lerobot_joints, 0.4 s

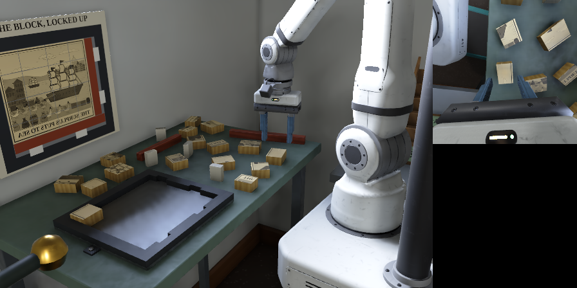R joints 18 -5 141 0 44 -125, 335 -87 68, 0 0 -100, 95 31 0, 55. Torso joints 359. Base. Camera -201 803 461, 60 -71 -37, -78 -63 -4
{"j1.pos": 17.5, "j2.pos": -4.8, "j3.pos": 140.8, "j4.pos": 0.2, "j5.pos": 44.0, "j6.pos": -125.5, "grip.pos": 50, "t1.pos": 359.2, "forward.pos": 0.0, "left.pos": 0.0, "turn_left.pos": 0.0}

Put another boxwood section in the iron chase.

{"j1.pos": 17.5, "j2.pos": -3.2, "j3.pos": 141.9, "j4.pos": 0.1, "j5.pos": 41.3, "j6.pos": -125.3, "grip.pos": 50, "t1.pos": 359.2, "forward.pos": 0.2, "left.pos": 0.0, "turn_left.pos": 0.0}
